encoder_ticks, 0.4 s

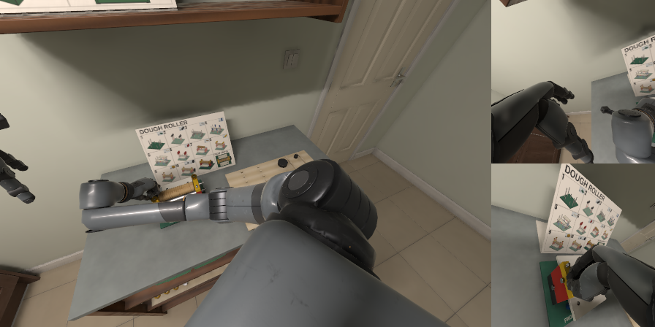R joints 41 7 -41 70 -3 -110 112, 618 -114 133, 2 0 -100, 29 -96 0, 0, tips 19 45 120, 24 56 124, 6 63 126, -14 43 56. L joints 92 58 -67 92 -107 79 -124, 605 57 430, 0 0 -100, -100 0 0, 96, tips 17 13 122, 29 -106 123, 6 -107 125, -18 -107 121. Torso joints 756. Base. Head -53 47. Camera 101 -66 711, 41 -54 -73, -80 -61 0
2509,2131,1582,2839,2019,798,3323,0,19,45,120,24,56,124,6,63,126,-14,43,56,3094,2705,1287,3098,827,2947,636,96,17,13,122,29,-106,123,6,-107,125,-18,-107,121,756,0,0,2048,1448,2583

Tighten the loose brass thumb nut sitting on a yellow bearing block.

2506,2127,1582,2842,2021,793,3326,30,17,23,124,25,70,124,6,71,124,-13,41,65,3094,2704,1287,3097,827,2947,637,96,17,13,122,29,-106,123,6,-107,125,-18,-107,121,756,0,0,2050,1448,2583
